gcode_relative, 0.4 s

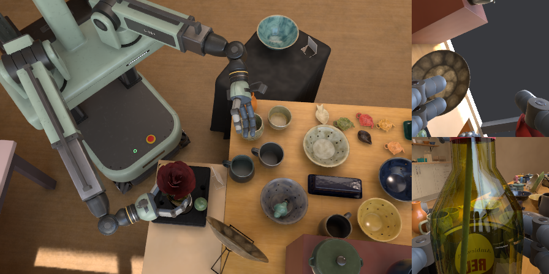R 658 -50 788, 26 97 -3, 97 -26 1, 60, tips 0 -41 145, 12 36 146, -12 37 146. L 679 203 961, 79 -57 -23, -8 -47 88, 66, tips 0 42 145, 12 -41 147, -12 -41 146. Camera 981 -137 1988, -32 22 -92, 64 77 -4

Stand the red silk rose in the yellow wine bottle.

T1 G91 G1 X0.5 Y0.0 Z-10.1 A0.0 B0.0 C0.0 S45.5
T2 G91 G1 X0.0 Y0.0 Z0.0 A0.0 B0.0 C0.0 S66.3
